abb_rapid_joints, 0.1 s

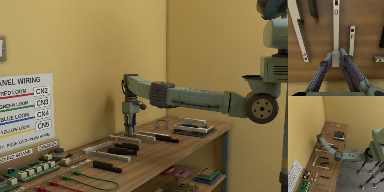R joints -3 95 89 62 86 93 141, 801 -307 41, 0 0 -100, 34 94 0, 22. Torso joints 618. Base. Camera 316 1278 440, 25 -96 -14, -97 -26 0
MoveAbsJ [-3.1,94.8,89.4,62.1,86.1,92.7,140.9], vmax, fine, tool0;
g_MoveTo 21.5;
Set_torso [618.1];
Set_base [0.0,0.0,0.0];

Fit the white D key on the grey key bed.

MoveAbsJ [-2.7,97.7,87.8,61.7,84.4,95.4,138.8], vmax, fine, tool0;
g_MoveTo 0.0;
